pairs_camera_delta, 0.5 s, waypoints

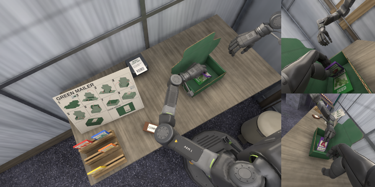R 546 -228 945, 5 40 91, -98 19 -3, 42, tips 15 19 125, 21 75 125, 4 75 125, -12 76 121, -27 78 109. L 374 -127 1014, 63 -5 78, -57 65 50, 2, tips 15 -36 124, 24 -54 125, 5 -52 125, -10 -43 56, -22 -41 51. Base. Camera 1008, -11 -38 -92

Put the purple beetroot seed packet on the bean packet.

R: position x=-1 y=+0 z=+0 rotation rx=+0.1 ry=+0.0 rz=-0.2 grip=+1 thumb thumb_x=+0 thumb_y=+1 thumb_z=+0 index index_x=+0 index_y=+0 index_z=+0 middle middle_x=+0 middle_y=+0 middle_z=+0 ring ring_x=+0 ring_y=+0 ring_z=+0 little little_x=+0 little_y=+0 little_z=+0 | L: position x=-2 y=+1 z=-1 rotation rx=+0.1 ry=+0.0 rz=+0.4 grip=-2 thumb thumb_x=+0 thumb_y=-14 thumb_z=-5 index index_x=-1 index_y=+4 index_z=-2 middle middle_x=+0 middle_y=+6 middle_z=-3 ring ring_x=+0 ring_y=+1 ring_z=+0 little little_x=+0 little_y=+0 little_z=+0 | base forward=+0 left=-1 turn_left=+0.0
